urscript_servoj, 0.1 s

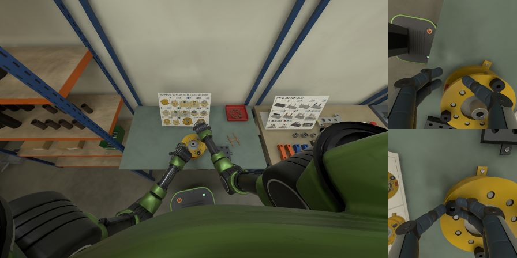R joints -12 6 77 -14 -45 -158, 551 -136 906, 0 0 -100, -100 5 0, 17, tips 0 -19 144, 12 14 146, -12 15 146. L joints -41 -6 92 -32 -60 -125, 406 8 918, 0 0 -100, 100 8 0, 34, tips 0 26 145, 12 -25 147, -12 -26 146. Torso joints 839. Base. Head -11 60. Camera 99 -13 1827, 49 -9 -87, -19 -98 0
servoj([-0.2177, 0.0966, 1.3481, -0.2420, -0.7810, -2.7581]) # right
rq_move(221) # right
set_thumb([0.000, -0.019, 0.144]) # right
set_index([0.012, 0.014, 0.146]) # right
set_middle([-0.012, 0.015, 0.146]) # right
servoj([-0.7125, -0.1133, 1.6138, -0.5619, -1.0398, -2.1794]) # left
rq_move(186) # left
set_thumb([0.000, 0.026, 0.145]) # left
set_index([0.012, -0.025, 0.147]) # left
set_middle([-0.012, -0.026, 0.146]) # left
set_torso([0.839])
set_base([0.000, 0.000, 0.0000])
set_head([-0.1862, 1.0496])

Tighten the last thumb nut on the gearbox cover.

servoj([-0.2809, 0.1362, 1.2995, -0.5578, -0.9669, -2.1775]) # right
rq_move(251) # right
set_thumb([0.000, 0.011, 0.129]) # right
set_index([0.012, -0.010, 0.134]) # right
set_middle([-0.012, -0.010, 0.134]) # right
servoj([-0.7132, -0.1148, 1.6156, -0.5624, -1.0398, -2.1786]) # left
set_middle([-0.012, -0.025, 0.146]) # left
set_base([0.000, 0.000, 0.0002])
